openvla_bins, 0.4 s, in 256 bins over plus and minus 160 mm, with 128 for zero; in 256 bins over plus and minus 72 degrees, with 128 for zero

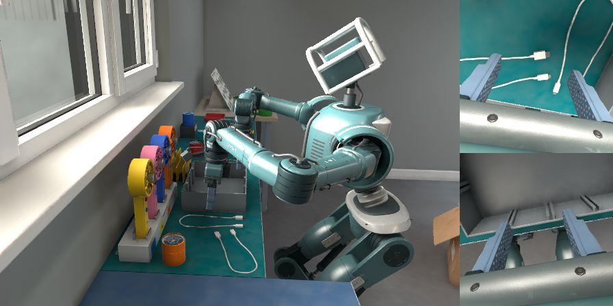R 36 37 1351, -6 94 34, 3 -34 94, 61. L -54 135 1083, -11 93 34, 3 -34 94, 80. Base. Camera 631, 2 -94 -34

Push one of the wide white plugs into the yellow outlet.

132 149 96 128 127 130 6 89 158 81 129 125 138 185 128 128 128
